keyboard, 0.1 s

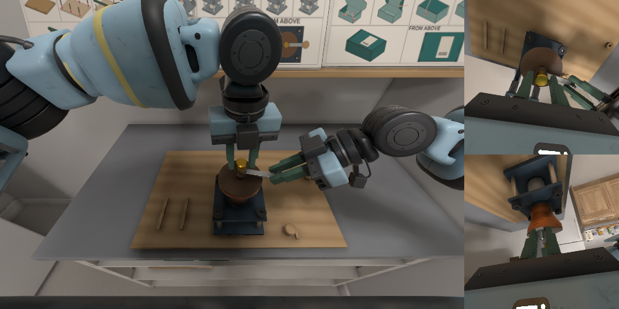R 97 294 225, -77 64 7, -9 0 -100, 17. L 20 259 231, 0 100 0, 99 0 11, 33. Base. Head 0 46. Camera 1350, 0 72 70, 100 0 0

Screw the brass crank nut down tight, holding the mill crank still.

L> q13
